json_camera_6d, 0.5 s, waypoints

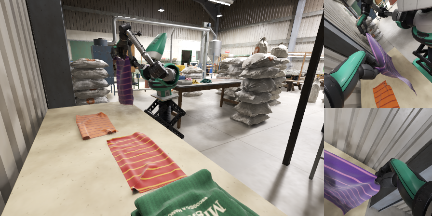R -448 -475 1488, -22 97 -2, -81 -19 -56, 0, tips 12 46 123, 22 48 125, 2 47 126, -12 47 122, -28 49 109. L -278 -378 1189, -6 91 41, 40 40 -82, 0, tips 10 -48 122, 21 -50 126, 4 -54 127, -12 -47 122, -27 -49 110. Base. Camera 1268, 1 -96 -29
{"right": {"position": [-0.448, -0.475, 1.488], "rotation": [0.548, 0.108, -0.829, -0.806, -0.194, -0.558], "gripper": 0.000, "thumb": [0.012, 0.046, 0.123], "index": [0.022, 0.048, 0.125], "middle": [0.002, 0.047, 0.126], "ring": [-0.012, 0.047, 0.122], "little": [-0.028, 0.049, 0.109]}, "left": {"position": [-0.278, -0.378, 1.189], "rotation": [0.913, -0.112, 0.391, 0.402, 0.400, -0.824], "gripper": 0.000, "thumb": [0.010, -0.048, 0.122], "index": [0.021, -0.050, 0.126], "middle": [0.004, -0.054, 0.127], "ring": [-0.012, -0.047, 0.122], "little": [-0.027, -0.049, 0.110]}, "base": [0.000, 0.000, 0.000]}

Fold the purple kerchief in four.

{"right": {"position": [-0.445, -0.476, 1.487], "rotation": [0.548, 0.109, -0.829, -0.806, -0.196, -0.559], "gripper": 0.000, "thumb": [0.020, 0.080, 0.103], "index": [0.018, 0.027, 0.114], "middle": [0.005, 0.036, 0.119], "ring": [-0.012, 0.048, 0.122], "little": [-0.027, 0.049, 0.109]}, "left": {"position": [-0.275, -0.378, 1.188], "rotation": [0.914, -0.110, 0.392, 0.401, 0.401, -0.823], "gripper": 0.000, "thumb": [0.021, -0.080, 0.103], "index": [0.018, -0.029, 0.114], "middle": [0.005, -0.040, 0.119], "ring": [-0.012, -0.047, 0.122], "little": [-0.027, -0.049, 0.110]}, "base": [-0.045, 0.082, 0.002]}
